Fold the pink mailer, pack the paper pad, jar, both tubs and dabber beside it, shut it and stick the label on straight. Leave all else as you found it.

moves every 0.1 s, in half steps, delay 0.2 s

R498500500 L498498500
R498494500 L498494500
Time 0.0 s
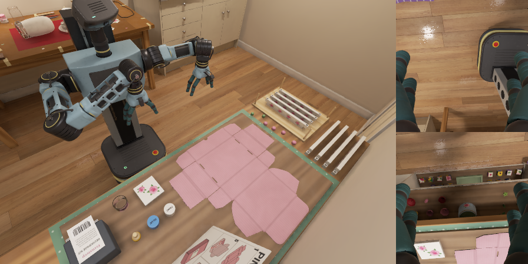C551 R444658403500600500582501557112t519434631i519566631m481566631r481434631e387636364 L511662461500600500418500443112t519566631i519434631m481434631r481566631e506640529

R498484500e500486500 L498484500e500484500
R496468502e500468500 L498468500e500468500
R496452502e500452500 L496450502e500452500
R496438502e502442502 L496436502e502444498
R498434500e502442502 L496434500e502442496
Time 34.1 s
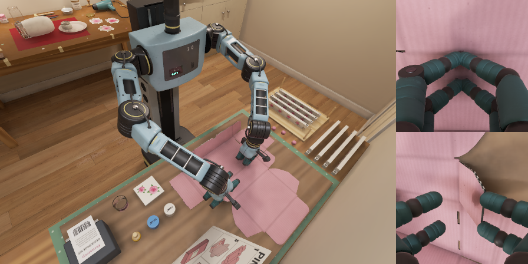C551 R534678325528593523428536440034t519474610i519524608m481524608r481474610e457611353 L564689367501600500423501436000t519503629i519494629m481495629r481504629e568618441

R452566458i500502502m500502502
R466564470
R484538484 L504524500
hold
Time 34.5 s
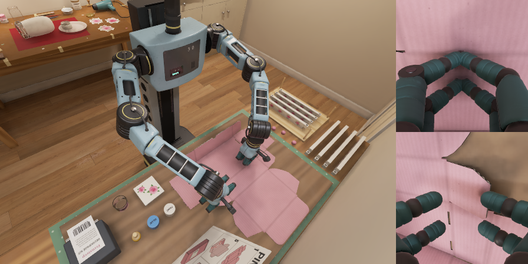C551 R530681322529593524429537440035t519474610i519525610m481525610r481474610e454614352 L564689367500600500423500436000t519503629i519494629m481496629r481504629e568618441

hold
hold
R502502498
R508510502
R516526510
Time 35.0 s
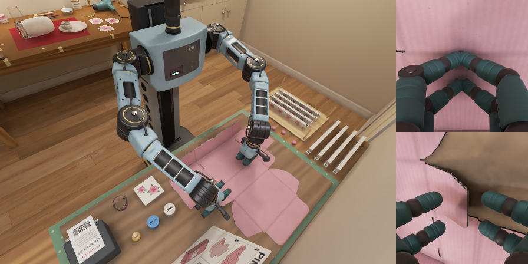C551 R527687319529593524429538441036t519474610i519526611m481526611r481474610e454616352 L564689367500600500423500436000t519503629i519494629m481495629r481504629e568618441

R526532518
R534522526e524502506
R536500526502500500500
R532474522504500496500
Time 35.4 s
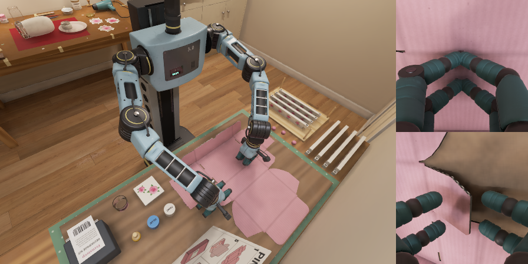C551 R529690320529593524429538441036t519474610i519526611m481526611r481474610e456618353 L564689367500600500423500436000t519503629i519494629m481495629r481504629e568618441

R530454522508500492500
R534444524510500486500
R542444532514500482500
R554452540516500480500
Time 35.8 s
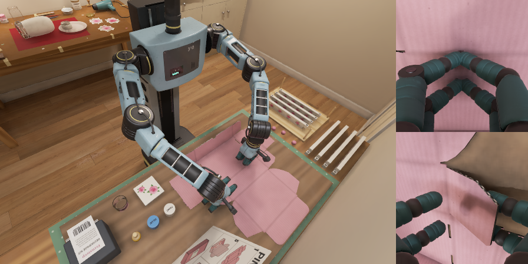C551 R534687325531592526429540441036t519474610i519526611m481526611r481474610e458616353 L564689367500600500423500436000t519503629i519494629m481495629r481504629e568618441

R560466546520500476500
R564486550524500474500
R560504548522500474500
R554524542518500480500
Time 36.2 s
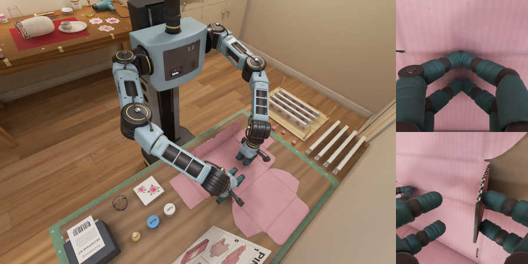C551 R542678331541585533435552445037t519474610i519527611m481527611r481474610e457615353 L564689367500600500423500436000t519503629i519494629m481495629r481504629e568618441

R542536532512500486500
R534544524
R522538516
hold
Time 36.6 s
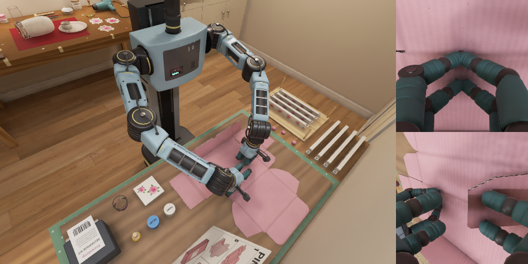C551 R551680339550575542442566452037t519474610i519527611m481527611r481474610e461620355 L564689367500600500423500436000t519503629i519494629m481495629r481504629e568618441

R500500496498500502500
R484472484496500504500
R470452472490500510500
R462448466486500518500
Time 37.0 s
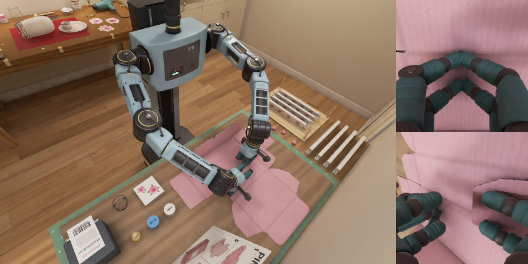C551 R554684341551574543443567452036t519474610i519526611m481526611r481474610e464623357 L564689367500600500423500436000t519503629i519494629m481495629r481504629e568618441

R456446462482500522500
R452444458482500524500
R458438464486500518500
R474434476
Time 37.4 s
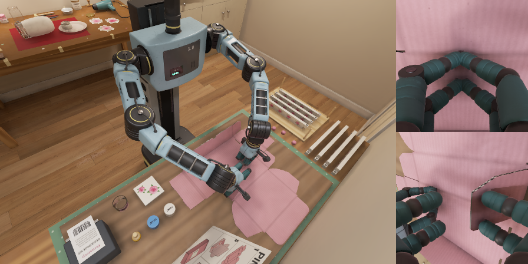C551 R548676336545581537438558448036t519474610i519526611m481526611r481474610e459616354 L564689367500600500423500436000t519503629i519494629m481495629r481504629e568618441

R490444488
hold
R502488498
hold
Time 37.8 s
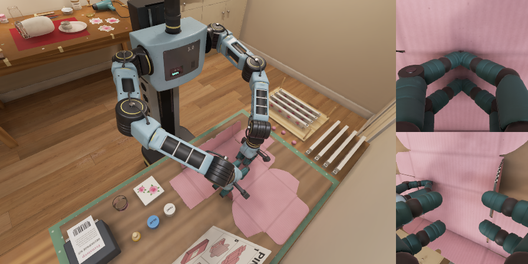C551 R542665332539586531434550445036t519474610i519526611m481526611r481474610e455608352 L564689367500600500423500436000t519503629i519494629m481495629r481504629e568618441

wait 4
R502502500
hold
hold
hold
Rt500498503i500502503m500502503r500498503
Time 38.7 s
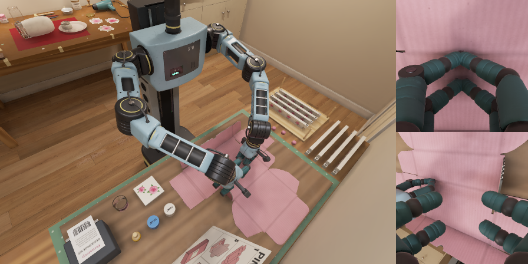C551 R542663332539587532434550445036t519474610i519526611m481526611r481474610e455608352 L564689367500600500423500436000t519503629i519494629m481495629r481504629e568618441

Rt500489512i500510512m500510512r500489512
Rt500476519i500524519m500524519r500475519
Rt500469517i500533517m500533517r500467517
Rt500475509i500529510m500529510r500472510
Ri500516503m500516503r500485503
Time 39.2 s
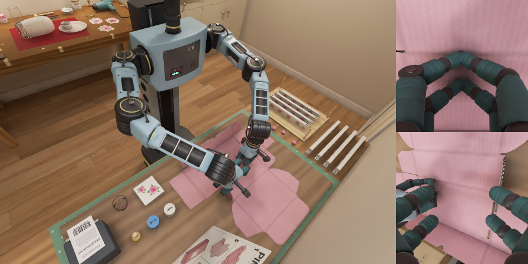C551 R542663332539587532434550445069t519456627i519541626m481541626r481458625e455608352 L564689367500600500423500436000t519503629i519494629m481495629r481504629e568618441

Rt500492500i500509500m500509500r500491501 Lm500536470r500464470
Rr500496500 Lt500476482i500537470r500465470
Lm500535470r500466470
R500500512500504502500t500512500i500488500m500488500r500511500e488488498 L502508498t500480486i500532475m500531475r500470475
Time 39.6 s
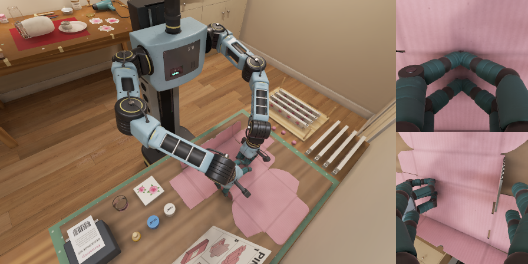C551 R542663332539587532434550445112t519435632i519565631m481565631r481436631e455608352 L564689367500600500423500436000t519503629i519494629m481495629r481504629e568618441

R496500538500514504500i500488500m500488500e466476492 L502480498t500496495i500514490m500513490r500488490
R490498562500528508500t500510499i500489499m500489499r500511499 L510454510490500496500t500515501i500490500m500488500r500511500
R482492580502542510500t500509499i500490499m500490499r500510499 L522428534474498486500t500522502i500480502m500479502r500520502
R480488588502550512500t500510500i500489500m500489500r500511500 L530420558458496476500t500519503m500480503r500519503
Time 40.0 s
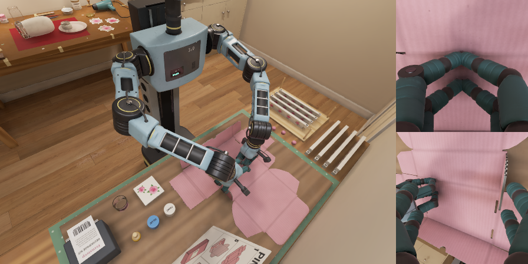C551 R542664334539587530430549448095t519445632i519556632m481556632r481444632e453606352 L565688366500600500423500436000t519505628i519494628m481495628r481506628e568618441

R482490584502552512500t500511500i500488500m500488500r500512500 L534422570446494472500t500510502i500487503m500487503r500513503
R486494578502552514500t500511500i500488500m500488500r500512500 L534428570440492470500t500502500i500496501m500495501r500505501
R486498576502554514500t500511500i500488500m500489500r500511500 L534432570438492468500t500499500m500499500r500500501
R486498576504554514500t500511500i500488500m500488500r500512500 L534432568438492466500t500498500i500501500m500501500r500499500
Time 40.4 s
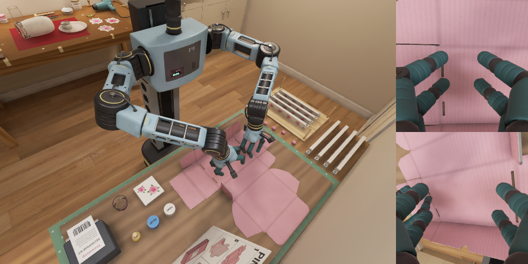C551 R539662348540590519415544470071t519457631i519544631m481544631r481456631e443599351 L570675374515596476424496435033t519525631i519476631m481476631r481524631e583609456

R484496576502552514500t500512500i500488500m500488500r500512500 L532430566438494466500
R484496574502550512500t500512500i500488500m500488500r500512500 L528438558444494470500i500502500m500502500r500499500
R486496570502550512500t500508500e526450518 L522448546454496476500t500499500r500499500
R488496572502550512500t500509498i500487497m500487497r500513497 L516466532468496484500t500499500r500498500
